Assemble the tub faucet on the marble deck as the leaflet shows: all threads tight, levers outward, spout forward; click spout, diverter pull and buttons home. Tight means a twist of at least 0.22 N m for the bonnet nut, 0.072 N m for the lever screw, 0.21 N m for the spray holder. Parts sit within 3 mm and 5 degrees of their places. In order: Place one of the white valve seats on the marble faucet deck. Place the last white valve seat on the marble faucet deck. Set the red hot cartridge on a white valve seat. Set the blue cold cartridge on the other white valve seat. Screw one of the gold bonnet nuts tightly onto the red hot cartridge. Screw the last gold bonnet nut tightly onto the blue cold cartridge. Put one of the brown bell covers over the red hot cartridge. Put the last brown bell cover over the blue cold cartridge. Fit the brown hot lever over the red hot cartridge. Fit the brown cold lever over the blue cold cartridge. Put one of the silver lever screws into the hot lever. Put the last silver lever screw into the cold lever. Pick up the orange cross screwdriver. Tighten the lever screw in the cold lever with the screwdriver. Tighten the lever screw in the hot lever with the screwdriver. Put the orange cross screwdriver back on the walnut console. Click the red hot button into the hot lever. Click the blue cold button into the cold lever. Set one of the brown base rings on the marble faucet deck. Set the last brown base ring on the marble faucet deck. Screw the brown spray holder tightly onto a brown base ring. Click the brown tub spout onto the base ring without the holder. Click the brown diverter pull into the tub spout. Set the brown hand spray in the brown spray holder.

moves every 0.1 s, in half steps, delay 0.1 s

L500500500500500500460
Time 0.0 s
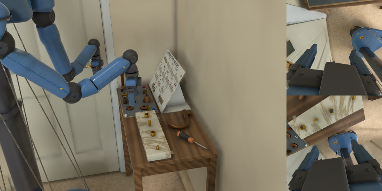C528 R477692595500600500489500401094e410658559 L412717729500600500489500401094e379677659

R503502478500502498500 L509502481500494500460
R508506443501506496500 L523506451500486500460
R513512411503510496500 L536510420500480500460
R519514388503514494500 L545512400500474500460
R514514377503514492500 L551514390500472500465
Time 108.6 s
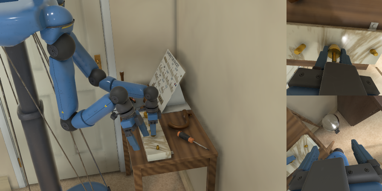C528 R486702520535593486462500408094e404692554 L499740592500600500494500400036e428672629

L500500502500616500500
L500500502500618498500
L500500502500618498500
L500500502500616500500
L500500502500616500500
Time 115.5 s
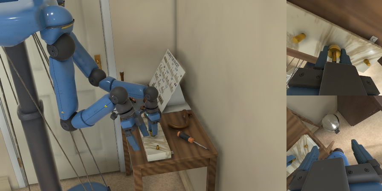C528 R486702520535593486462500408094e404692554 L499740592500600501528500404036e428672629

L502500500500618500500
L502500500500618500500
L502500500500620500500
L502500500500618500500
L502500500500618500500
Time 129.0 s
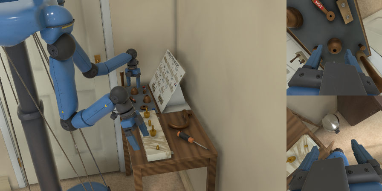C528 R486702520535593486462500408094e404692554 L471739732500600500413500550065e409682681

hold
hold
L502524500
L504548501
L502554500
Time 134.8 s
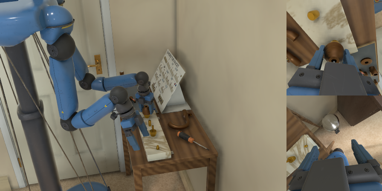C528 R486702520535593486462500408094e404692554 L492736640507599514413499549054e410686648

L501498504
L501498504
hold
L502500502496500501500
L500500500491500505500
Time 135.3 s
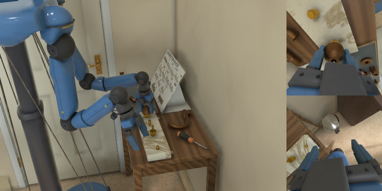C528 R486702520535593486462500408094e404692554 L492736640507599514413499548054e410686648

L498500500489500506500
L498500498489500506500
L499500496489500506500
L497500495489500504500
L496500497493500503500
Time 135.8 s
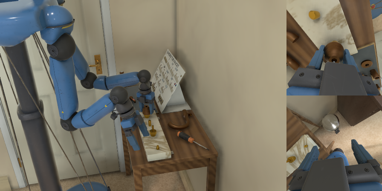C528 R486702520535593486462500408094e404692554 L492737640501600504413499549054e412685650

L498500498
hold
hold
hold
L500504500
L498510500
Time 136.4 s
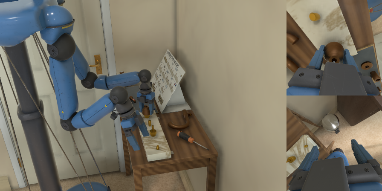C528 R486702520535593486462500408094e404692554 L492737639500600501413500549054e413685650

hold
hold
hold
L500510500
L500522500
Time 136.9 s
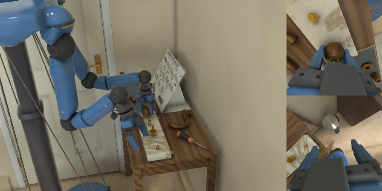C528 R486702520535593486462500408094e404692554 L492738639500600501413500549054e413685650

L500524500
L500522500498500500500
L500512500
hold
hold
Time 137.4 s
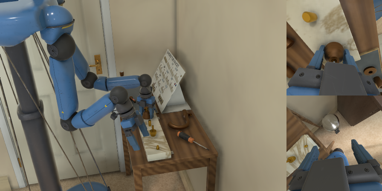C528 R486702520535593486462500408094e404692554 L492744639500600500413500549054e413685650

L498500500500500500511
hold
hold
hold
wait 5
L500486500
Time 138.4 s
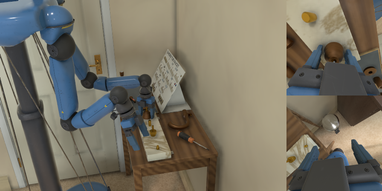C528 R486702520535593486462500408094e404692554 L491744639500600500413500549065e412685650

L500472500
L500462500
L500454500
L500448500
L501448506500496500500
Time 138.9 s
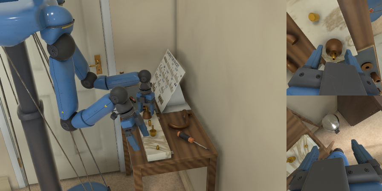C528 R486702520535593486462500408094e404692554 L492736639500600500413500549065e413685650

L502468531500476500500
L501492559500452502500
L500508585500432502500
L501516603500416500500
L500522609500410500500
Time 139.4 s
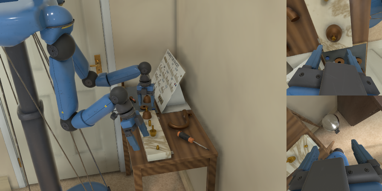C528 R486702520535593486462500408094e404692554 L492730651500600500402500517065e413685654

L500520609502410500500
L500518609502410500500
L502518609502410498500
L500520607500410498500
L501518603500414500500
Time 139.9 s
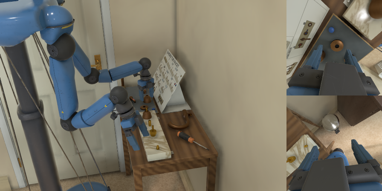C528 R486702520535593486462500408094e404692554 L492735682500600500423500436065e415684664

L502514585502430500500
L501510561502450500500
L500506530500474500500
L501500508
hold
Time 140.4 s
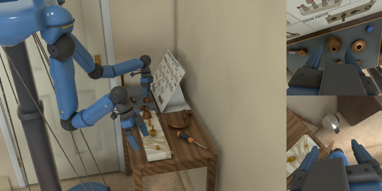C528 R486702520535593486462500408094e404692554 L493739701500600499470499404065e419680672

hold
hold
hold
hold
hold
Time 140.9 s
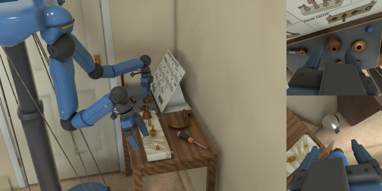C528 R486702520535593486462500408094e404692554 L493739701500600500470500405065e419681672

hold
L498526500
L498550500
L498556500
L500548500
L500530500
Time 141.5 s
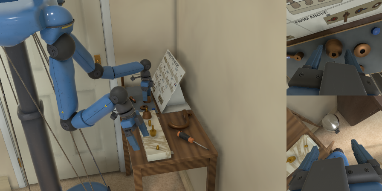C528 R486702520535593486462500408094e404692554 L493748701500600500470500405065e419680672

L500512500
hold
hold
L500498500500500500482
hold
L500500500
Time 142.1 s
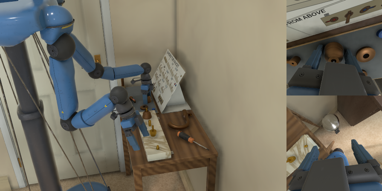C528 R486702520535593486462500408094e404692554 L493752701500600500470500405065e420680672

hold
hold
hold
L510486475500500498500
L524472447
L536466420498500498500
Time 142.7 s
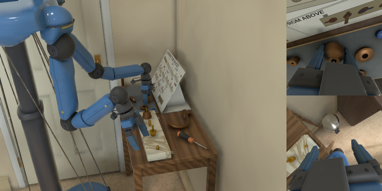C528 R486702520535593486462500408094e404692554 L493751699500600500470500405055e419680671

L545466401499500496500
L546468394499500496500
L542470391499500496500
L536470390497500495500
L531470389497500495500
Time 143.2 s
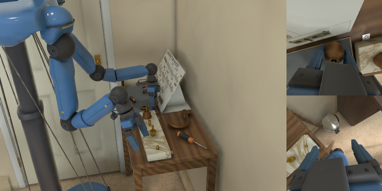C528 R486702520535593486462500408094e404692554 L505742673504600499470501404055e423680662

L525472388499500496500
L517472385499500496500
L513470385497500495500
L509470384497500495500
L503472385499500496500
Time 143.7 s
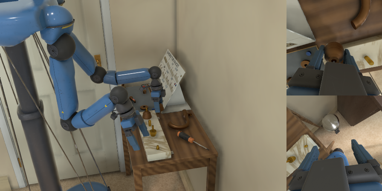C528 R486702520535593486462500408094e404692554 L511735641508600498471500404055e426678650

L497472386499500496500
L491472385497500495500
L487472385497500495500
L484472387499500496500
L483476394499502496500
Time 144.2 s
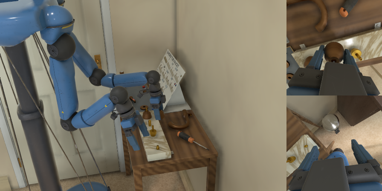C528 R486702520535593486462500408094e404692554 L509727609512599496471500404055e427676638

L486492419499502496500
L491506448498500498500
L495510477
hold
L500500500
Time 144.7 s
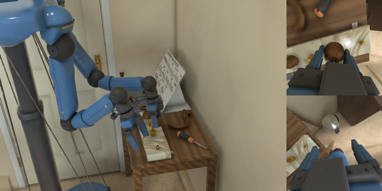C528 R486702520535593486462500408094e404692554 L506726590515599496470500405055e427674630

L500498500
L496498501
L481502505
L466508511
L468522511
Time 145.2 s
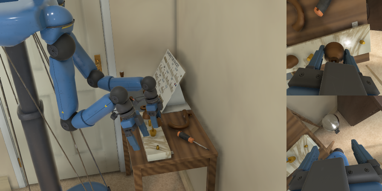C528 R486702520535593486462500408094e404692554 L504726590515599495470500405055e425675630

L481536507
L492540503
L500536500
L502522498
L502508500
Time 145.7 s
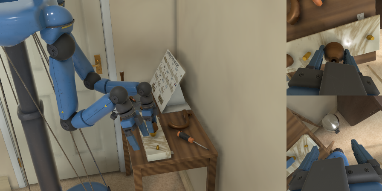C528 R486702520535593486462500408094e404692554 L500735592515599495470500405055e420678632

L502500500
L502500500
L502500498
L504500499
L504500499500500502500
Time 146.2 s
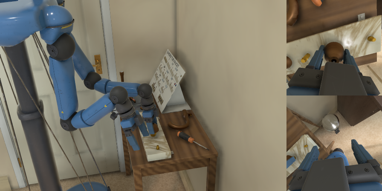C528 R486702520535593486462500408094e404692554 L500736592515599495470500405055e421678632

L502502500501500504500
L500502500503500508500
L500502502504500513500
L498502502504500513500
L498500502504500513500
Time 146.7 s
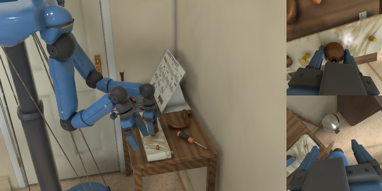C528 R486702520535593486462500408094e404692554 L500737592508600497470500405055e425675630

L496500501502500510500
L498500502503500507500
hold
L498498500
hold
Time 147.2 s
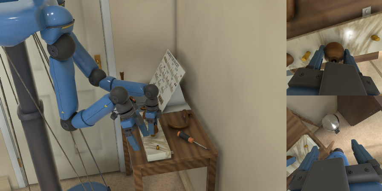C528 R486702520535593486462500408094e404692554 L499737592500600500470500405055e428672629

hold
L500506500
L500510500
L500506500
hold
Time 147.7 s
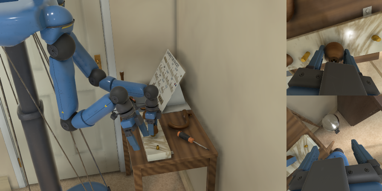C528 R486702520535593486462500408094e404692554 L499738592500600500470500405055e428672629

hold
L498510500
L498520500
L500524500
L500522500
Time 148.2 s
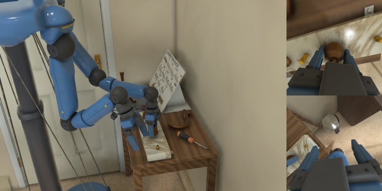C528 R486702520535593486462500408094e404692554 L499741592500600500470500405055e429672629

L500512500
hold
hold
L500500500500500500510
L500500500500500500509
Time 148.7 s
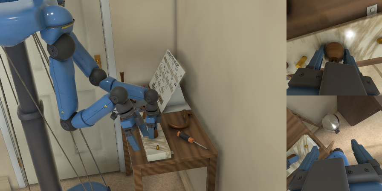C528 R486702520535593486462500408094e404692554 L499744592500600500470500405055e429671628

hold
hold
hold
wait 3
L500488500
L500474500
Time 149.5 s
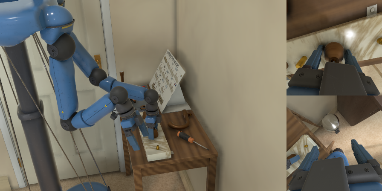C528 R486702520535593486462500408094e404692554 L499744592500600500470500405064e429671628

L500462500
L500454500
L500448500
L498442502
L497434504
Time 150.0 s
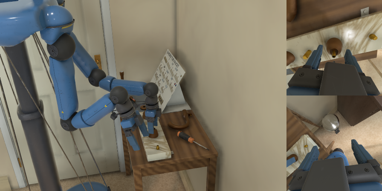C528 R486702520535593486462500408094e404692554 L499733592500600500470500405064e428672629

L496432514500500502465
L487452549500506502500
L475482585500512500500
L468508606500514500500
L467522612500514500500
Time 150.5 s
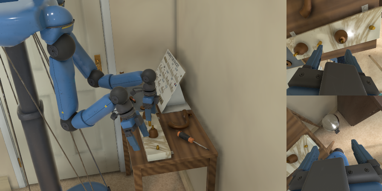C528 R486703520535593486462500408094e404692554 L496720602500600500466500406064e425676634

L467526612502514500500
L468528610502514500500
L470528609502514500500
L470526609502514500500
L468526610500514500500
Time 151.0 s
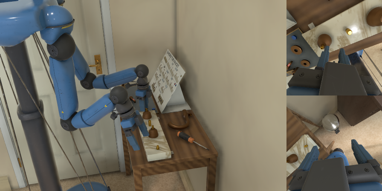C528 R486702520535593486462500408094e404692554 L488726633500600500453500411029e411685648

L468526610500514500500
L468526610502514500500
L469526611502514500500
L469526611502514500500
L468526608502514500500
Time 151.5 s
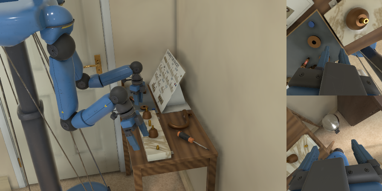C528 R486702520535593486462500408094e404692554 L479734664500600499442500419029e401689657

L470526609502514500500
L469526611502514500500
L470526609502514500500
L471524603500514500500
L475520585500510500500
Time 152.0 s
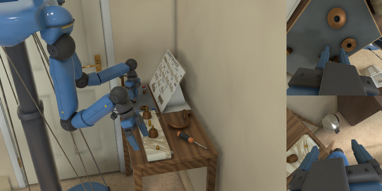C528 R486702520535593486462500408094e404692554 L471741694500600500431500427029e397689663

L485514562502508500500
L493506533
hold
L500500500
hold
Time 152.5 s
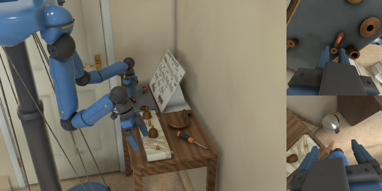C528 R486702520535593486462500408094e404692554 L467744709500600500427500432029e399689667

L500504500
L500522500500496500500
L500540498500492500500
L500532498
L500512500
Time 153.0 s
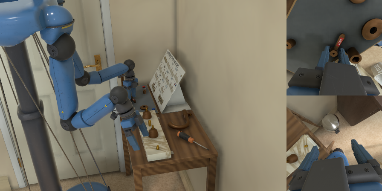C528 R486702520535593486462500408094e404692554 L467749708500600500429500430029e399689667

L500502500
hold
hold
L500500500500498500471
hold
hold
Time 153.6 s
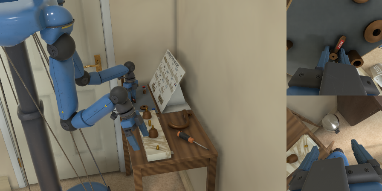C528 R486702520535593486462500408094e404692554 L467751708500600500430500429029e399689667

hold
hold
hold
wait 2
L507482479498474498500
L515468454498444498500
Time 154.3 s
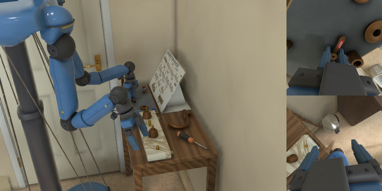C528 R486702520535593486462500408094e404692554 L467751708500600500432500427023e399689667

L522466434496422499500
L527468425494408501500
L530468422494404501500
L530470422492402501500
L528472421492400501500
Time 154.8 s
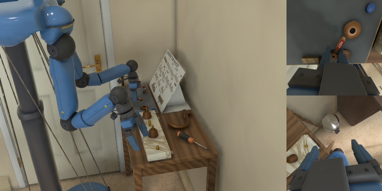C528 R486702520535593486462500408094e404692554 L474742689502600497506497400023e398689663

L528470421492400503500
L528470421491402505500
L528470421491402505500
L528470421491402505500
L528470421491400505500
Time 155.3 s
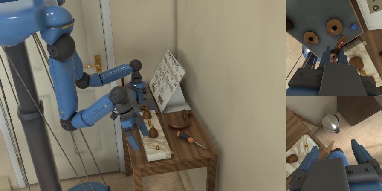C528 R486702520535593486462500408094e404692554 L481734667504600492584493446023e401689659

L528470423491400507500
L527470425489404508500
L524474433491416507500
L520480446493434505500
L510488471495462503500
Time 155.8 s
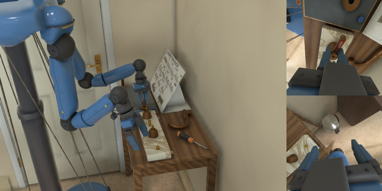C528 R486702520535593486462500408094e404692554 L488726646506599488596498530023e407687655

hold
hold
hold
hold
hold
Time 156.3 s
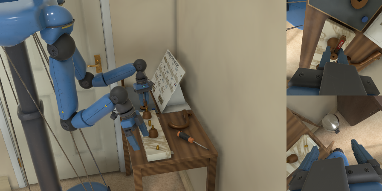C528 R486702520535593486462500408094e404692554 L489726644506599487592500540023e408687654

L504508488
L509514479
L506510485
L503504494
L500502498
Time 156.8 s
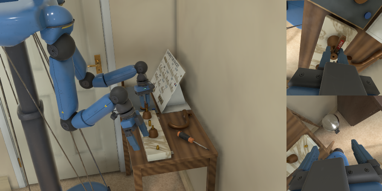C528 R486702520535593486462500408094e404692554 L491728641506599488592500540023e409686653

L500500498
L500500498
L501500496
L501500496502500500500
L503498496504500503500
L500498498508500503500
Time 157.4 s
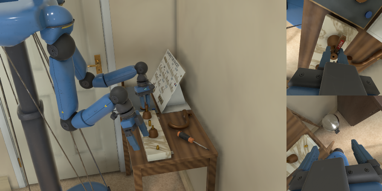C528 R486702520535593486462500408094e404692554 L491728641506599488592499540023e409686653

L500498498510500503500
L500498498509500505500
L500498500509500505500
L500500500510500503500
hold
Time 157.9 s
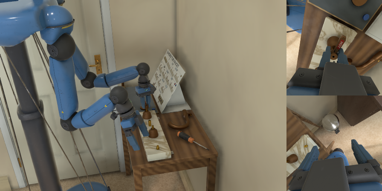C528 R486702520535593486462500408094e404692554 L491728641501600497592500540023e412685651

L498500502502500500500
hold
hold
hold
L500504500492500497500
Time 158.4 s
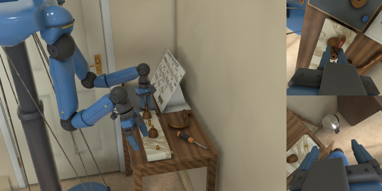C528 R486702520535593486462500408094e404692554 L491728641501600500592499540023e412685651

L500508502486500496500
L497506504490500497500
L498504502
L500502500
L500502498
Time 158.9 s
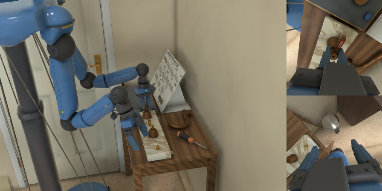C528 R486702520535593486462500408094e404692554 L491730641503600493592500540023e410686652

L500500498502500500500
L500498498504500501500
L500498498506500503500
L500498500508500503500
L500500500506500503500
